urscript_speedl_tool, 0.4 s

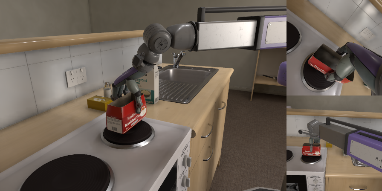R -60 244 578, 4 99 -14, -88 10 46, 61, tips 15 6 123, 21 81 123, 4 82 123, -13 81 120, -28 79 107. Camera 332, -1 33 94, 100 3 0

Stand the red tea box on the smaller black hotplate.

speedl(in_tool([0.003, 0.001, 0.020, 0.00, 0.00, 0.00]), a=5)
rq_move(128)
set_thumb([0.000, 0.000, 0.000])
set_index([0.000, 0.000, 0.000])
set_middle([0.000, 0.000, 0.000])
set_ring([0.000, 0.000, 0.000])
set_little([0.000, 0.000, 0.000])
